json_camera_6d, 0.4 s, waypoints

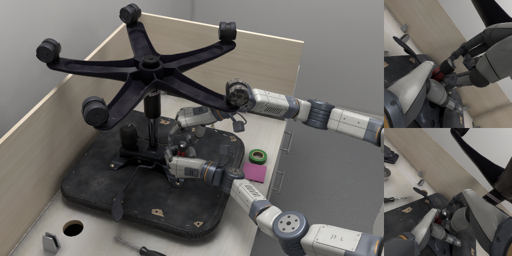R -35 46 1220, -39 74 55, -92 -25 -31, 19, tips 10 23 124, 17 69 125, 6 45 70, -10 41 64, -22 40 56. L -64 47 1295, -43 -58 69, 90 -25 35, 32, tips 18 13 123, 19 -34 74, 5 -35 72, -9 -32 71, -19 -32 66. Camera 1033, 3 -77 -63
{"right": {"position": [-0.035, 0.046, 1.220], "rotation": [0.090, 0.628, -0.773, -0.916, -0.252, -0.312], "gripper": 0.019, "thumb": [0.010, 0.023, 0.124], "index": [0.017, 0.069, 0.125], "middle": [0.006, 0.045, 0.070], "ring": [-0.010, 0.041, 0.064], "little": [-0.022, 0.040, 0.056]}, "left": {"position": [-0.064, 0.047, 1.295], "rotation": [0.031, -0.773, -0.633, 0.904, -0.249, 0.348], "gripper": 0.032, "thumb": [0.018, 0.013, 0.123], "index": [0.019, -0.034, 0.074], "middle": [0.005, -0.035, 0.072], "ring": [-0.009, -0.032, 0.071], "little": [-0.019, -0.032, 0.066]}}

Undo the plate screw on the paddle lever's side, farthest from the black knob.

{"right": {"position": [-0.033, 0.046, 1.220], "rotation": [0.089, 0.628, -0.773, -0.916, -0.254, -0.311], "gripper": 0.022, "thumb": [0.018, 0.021, 0.124], "index": [0.015, 0.072, 0.125], "middle": [0.006, 0.044, 0.074], "ring": [-0.010, 0.041, 0.066], "little": [-0.021, 0.039, 0.060]}, "left": {"position": [-0.064, 0.046, 1.295], "rotation": [0.031, -0.774, -0.632, 0.903, -0.250, 0.350], "gripper": 0.030, "thumb": [0.011, 0.011, 0.122], "index": [0.020, -0.034, 0.074], "middle": [0.005, -0.035, 0.072], "ring": [-0.009, -0.031, 0.071], "little": [-0.018, -0.033, 0.067]}}
